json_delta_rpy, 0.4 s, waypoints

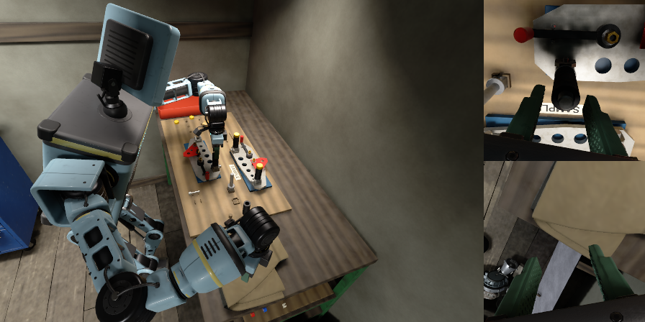R 508 -415 204, 0 0 -100, 52 86 0, 52. L 413 144 158, 0 0 -100, -12 99 0, 42. Base. Camera 401 -733 903, 11 74 -67, 99 -8 9

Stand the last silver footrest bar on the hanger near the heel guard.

{"right": {"position": {"x": 0.0, "y": -0.1, "z": -0.6}, "rotation": {"roll": 0.3, "pitch": 0.3, "yaw": -0.8}}, "left": {"position": {"x": 21.8, "y": -33.1, "z": 44.2}, "rotation": {"roll": -0.2, "pitch": -0.2, "yaw": -0.2}}, "base": {"forward": 0.0, "left": 0.2, "turn_left": 0.0}}
